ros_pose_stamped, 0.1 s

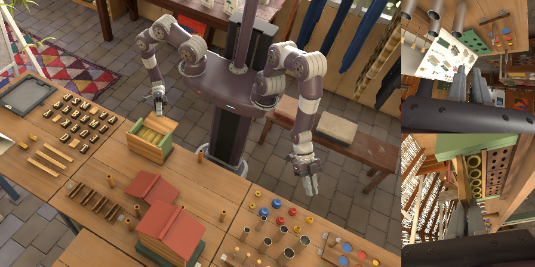R 234 -271 116, 81 59 -3, -3 0 -100, 9. L 347 524 282, 50 58 -64, -76 65 1, 14. Base. Camera 1071 366 1352, -55 -26 -80, -50 87 6
right_pose: {position: {x: 0.2341, y: -0.2709, z: 0.1160}, orientation: {x: -0.635, y: 0.331, z: -0.311, w: 0.625}}
right_gripper: {position: 0.0093}
left_pose: {position: {x: 0.3470, y: 0.5236, z: 0.2823}, orientation: {x: -0.377, y: 0.825, z: 0.178, w: 0.382}}
left_gripper: {position: 0.0138}
base: {forward: 0.0000, left: 0.0000, turn_left: 0.000}

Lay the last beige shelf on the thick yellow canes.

right_pose: {position: {x: 0.2381, y: -0.2719, z: 0.1143}, orientation: {x: -0.632, y: 0.324, z: -0.313, w: 0.631}}
right_gripper: {position: 0.0001}
left_pose: {position: {x: 0.3468, y: 0.5236, z: 0.2823}, orientation: {x: -0.377, y: 0.825, z: 0.178, w: 0.382}}
